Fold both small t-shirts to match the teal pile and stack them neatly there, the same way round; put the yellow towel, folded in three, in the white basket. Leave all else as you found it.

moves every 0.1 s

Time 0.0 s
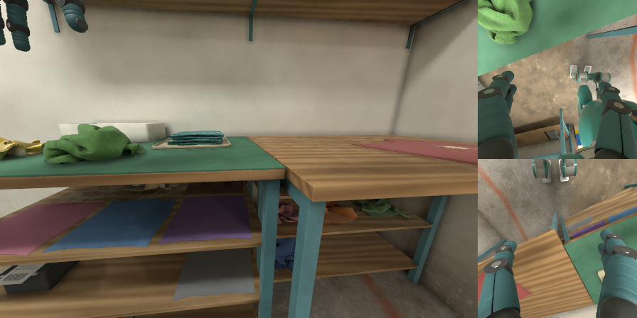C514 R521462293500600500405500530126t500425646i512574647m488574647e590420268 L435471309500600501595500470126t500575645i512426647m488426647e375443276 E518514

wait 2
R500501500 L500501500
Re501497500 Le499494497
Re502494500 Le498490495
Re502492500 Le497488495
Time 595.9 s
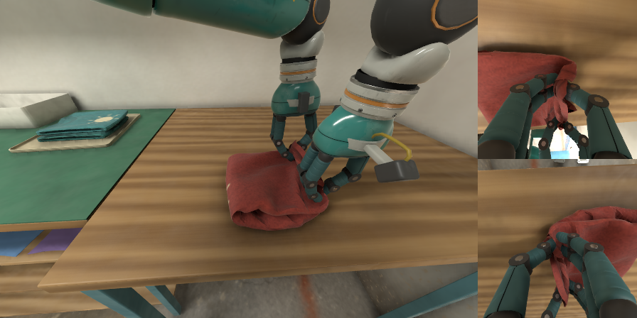C536 R536550298497599510400497493000t500492646i512506648m488505647e608477271 L531548324512599496599488507000t500510646i512494647m488495647e464480283 E500536

R492488499500500498500e492491508 L495491500500500502500
R490487499 L493489500499500503500
R489486499500500499500 L493488501500500504500
R489487499500500499500 L493489500500500504500
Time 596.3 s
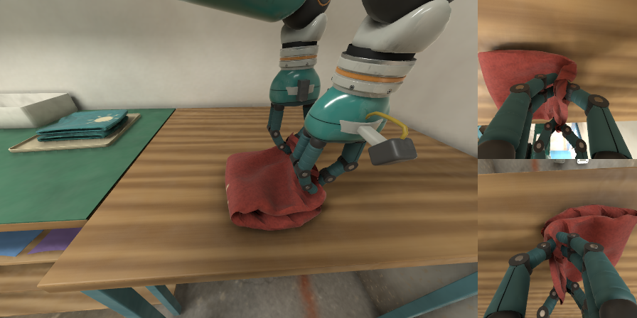C536 R532544298499599510400499494000t500492646i512506648m488505647e604473274 L528543324507600496600493507000t500510646i512494647m488495647e463477284 E500536

R489487499 L492489500500500503500
R488488500 L491489500499500503500
R488488500 L490489500499500503500
R488488499 L490489499
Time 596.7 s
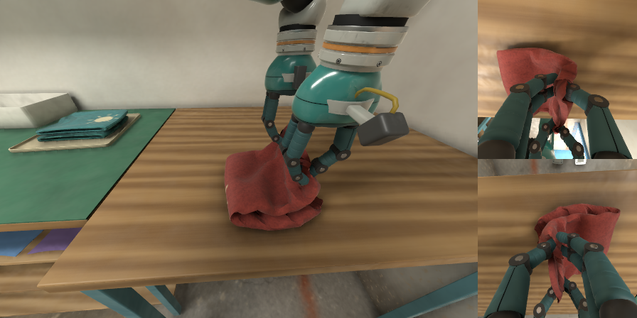C536 R526539297499599510400500493000t500492646i512506648m488505647e600471277 L524538324503600495600497507000t500510646i512494647m488495647e461474285 E500536

R490489499 L491490499500500502500
R491492500 L492492500500500502500
R493494500 L494494500500500502500
R495496500 L496496500
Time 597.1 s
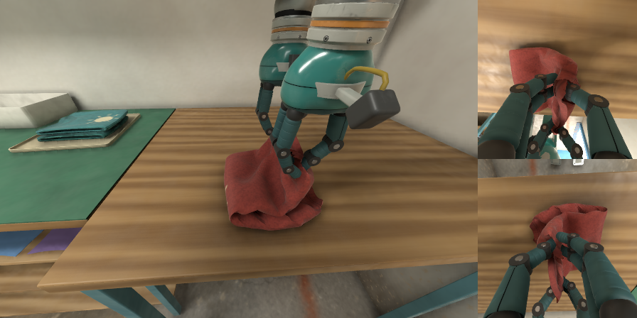C536 R523535297499599510400500493000t500492646i512506648m488505647e597470279 L521535324501600495600500507000t500510646i512494647m488495647e458472285 E500536

R498498500 L498498500
R499499500
hold
hold
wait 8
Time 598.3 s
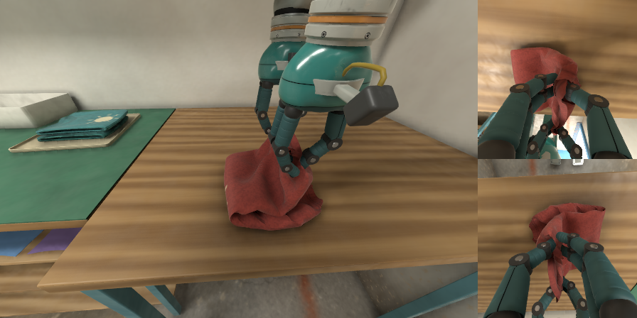C536 R522535297499599510400500493000t500492646i512506648m488505647e596470279 L521535324501600495600500507000t500510646i512494647m488495647e458472286 E500536

R497496500 L497496499
R494492499 L494492499
R490487499 L490488500
R487485499 L487485499
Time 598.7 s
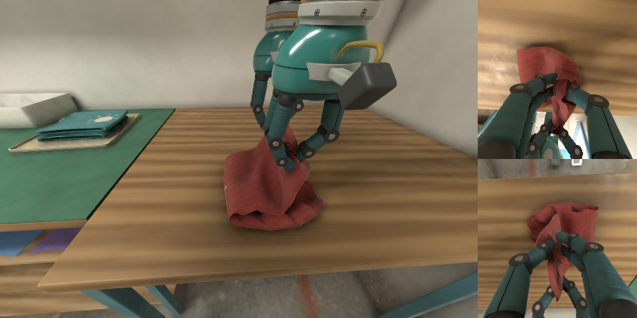C536 R519531297499599510400500493000t500492646i512506648m488505647e594468280 L518531324501600495600500507000t500510646i512494647m488495647e455470286 E500536

R483482499 L484482499
R480480498 L481480499
R477480499 L478481499
R476482499 L477483499
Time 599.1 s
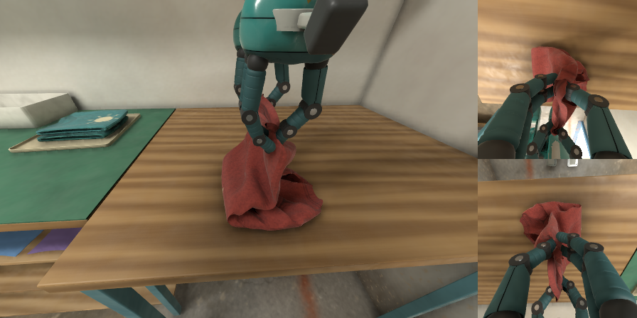C536 R511523296499599510400500493000t500492646i512506648m488505647e587464283 L509523323501600495600500507000t500510646i512494647m488495647e446466288 E500536

R476485498 L477486499
R476486498 L476487498
R474487498 L475488498
R472488498501500500500 L473490499
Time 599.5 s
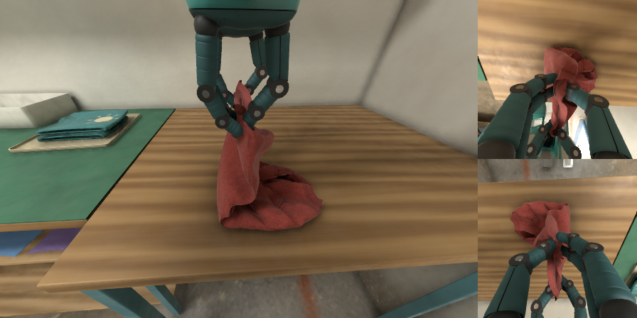C536 R500517295499600510400500493000t500492646i512506648m488505647e576461286 L499518323501600495600499507000t500510646i512494647m488495647e435463287 E500536

R472490498 L472491499
R472492498e471491503 L472493498
R471496498 L473496498
R471499498500500500500 L473499499
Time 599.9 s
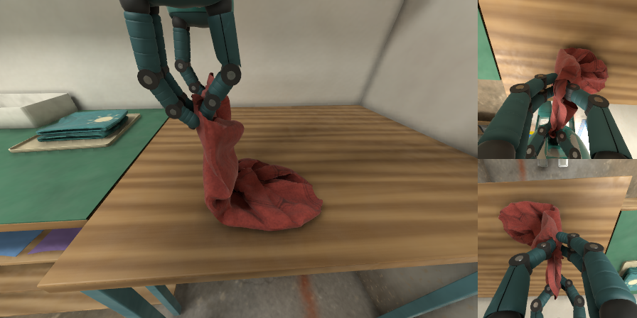C536 R487514294499599510400500493000t500492646i512506648m488505647e564458287 L487515322501600495600500507000t500510646i512494647m488495647e424462286 E500536

R473504498 L474504499499500501500
R473508498 L474508499
R473512498 L474512498
R473515498 L474514498
